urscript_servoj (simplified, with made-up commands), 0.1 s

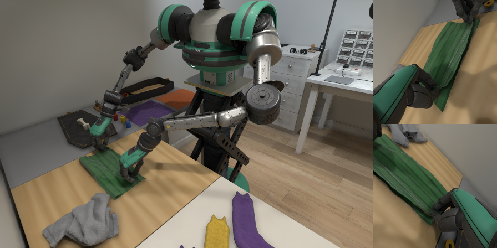R joints 37 52 -60 100 30 -48 44, 503 -204 784, 1 0 -100, 98 19 1, 0, tips 13 54 118, 20 57 126, 4 56 125, -13 52 122, -28 54 109. L joints 53 34 -78 90 40 -45 29, 507 42 784, 0 0 -100, -82 58 0, 0, tips 15 -49 121, 17 -60 126, 4 -57 125, -12 -54 122, -28 -56 109. Torso joints 303. Base. Camera 772 616 1330, -59 -63 -50, -71 70 -5
right: servoj([0.6468, 0.9071, -1.0531, 1.7410, 0.5169, -0.8328, 0.7645])
right: rq_move(255)
right: set_thumb([0.013, 0.054, 0.118])
right: set_index([0.020, 0.057, 0.126])
right: set_middle([0.004, 0.056, 0.125])
right: set_ring([-0.013, 0.052, 0.122])
right: set_little([-0.028, 0.054, 0.109])
left: servoj([0.9316, 0.5991, -1.3595, 1.5684, 0.6930, -0.7800, 0.5023])
left: rq_move(255)
left: set_thumb([0.015, -0.049, 0.121])
left: set_index([0.017, -0.060, 0.126])
left: set_middle([0.004, -0.057, 0.125])
left: set_ring([-0.012, -0.054, 0.122])
left: set_little([-0.028, -0.056, 0.109])
set_torso([0.303])
set_base([0.000, 0.000, 0.0000])

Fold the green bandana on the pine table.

right: servoj([0.6384, 0.9162, -1.0517, 1.7537, 0.5107, -0.8339, 0.7715])
right: rq_move(194)
right: set_thumb([0.015, 0.025, 0.124])
right: set_index([0.021, 0.069, 0.126])
right: set_middle([0.004, 0.066, 0.125])
right: set_ring([-0.013, 0.069, 0.122])
right: set_little([-0.028, 0.069, 0.109])
left: servoj([0.9264, 0.6110, -1.3587, 1.5820, 0.6884, -0.7805, 0.5060])
left: rq_move(195)
left: set_thumb([0.015, -0.026, 0.125])
left: set_index([0.021, -0.068, 0.126])
left: set_middle([0.004, -0.068, 0.125])
left: set_ring([-0.012, -0.065, 0.122])
left: set_little([-0.028, -0.069, 0.109])
set_base([0.000, 0.000, -0.0001])
